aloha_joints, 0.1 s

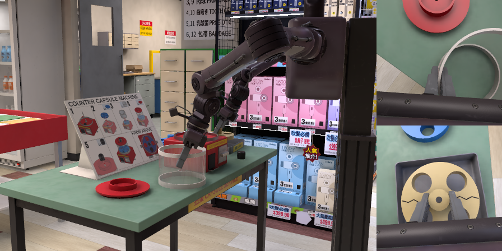R joints 90 74 -117 124 -48 -39 -40, 449 -303 86, 48 -11 -87, -21 -98 0, 33. L joints 99 76 -124 121 -53 -30 -37, 441 334 86, 38 11 -92, 27 -96 0, 4. Torso joints 720. Base. Camera 66 1577 420, 27 -95 -16, -96 -27 1
[1.720, 1.322, -2.156, 2.111, -0.921, -0.529, -0.643, 0.04, 1.563, 1.292, -2.042, 2.161, -0.830, -0.688, -0.702, 0.30, 0.720, 0.000, 0.000, 0.000]

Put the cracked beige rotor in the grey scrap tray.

[1.719, 1.321, -2.157, 2.109, -0.918, -0.529, -0.644, 0.00, 1.541, 1.285, -2.051, 2.145, -0.791, -0.697, -0.725, 0.21, 0.720, 0.000, 0.000, 0.000]
